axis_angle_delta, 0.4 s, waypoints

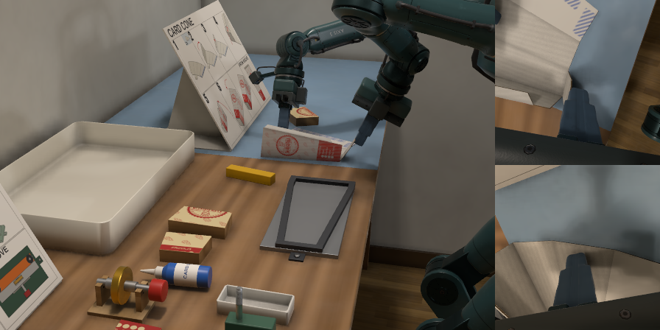R 557 -53 796, -2 42 -91, 5 -90 -42, 0. L 370 5 829, 41 -9 -91, -91 -5 -41, 0. Base. Camera 196 1377 1317, 27 -89 -37, -95 -30 1

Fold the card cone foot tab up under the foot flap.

right position: -0.2 0.0 -0.4; rotation: -0.40 0.87 0.29 0.5
left position: 2.7 -0.1 -0.5; rotation: 0.90 0.01 0.44 9.4; gripper: 0.0
base: 0.0 0.0 0.0
